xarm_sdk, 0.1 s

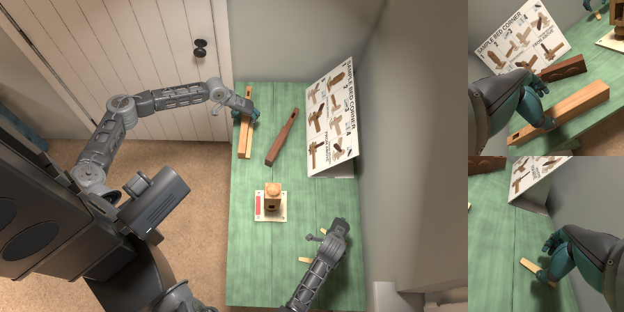R 616 -310 825, 0 0 -100, 96 29 0, 44, tips 15 17 124, 24 76 126, 6 77 125, -10 40 66. L 656 259 880, 0 0 -100, -69 72 0, 58, tips 15 -10 124, 24 -83 126, 6 -83 125, -10 -40 66. Base. Camera 173 -357 2442, 20 31 -93, 77 -64 -4
right.set_servo_cartesian([615.6, -309.7, 825.0, 179.8, 0.1, 106.8])
right.set_gripper_position(389)
right.move_thumb(15.3, 17.5, 124.4)
right.move_index(23.8, 76.0, 125.7)
right.move_middle(6.0, 76.7, 125.4)
right.move_ring(-9.8, 39.9, 66.3)
left.set_servo_cartesian([655.7, 258.9, 880.2, 180.0, 0.1, -136.0])
left.set_gripper_position(511)
left.move_thumb(15.2, -10.3, 124.3)
left.move_index(23.8, -83.0, 125.7)
left.move_middle(6.1, -83.1, 125.3)
left.move_ring(-9.5, -40.0, 66.0)
base.move(0.0, 0.0, 0.0)

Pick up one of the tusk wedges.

right.set_servo_cartesian([615.6, -309.9, 825.1, 179.8, 0.0, 106.8])
right.move_thumb(15.2, 17.2, 124.2)
right.move_index(23.8, 75.5, 125.2)
right.move_middle(6.0, 76.6, 125.4)
right.move_ring(-9.7, 39.9, 66.4)
left.set_servo_cartesian([657.1, 258.7, 860.2, 180.0, 0.1, -136.5])
left.set_gripper_position(437)
left.move_thumb(15.2, -15.3, 124.3)
left.move_index(23.8, -78.0, 125.7)
left.move_middle(6.1, -78.1, 125.3)
base.move(0.2, 0.2, 0.0)
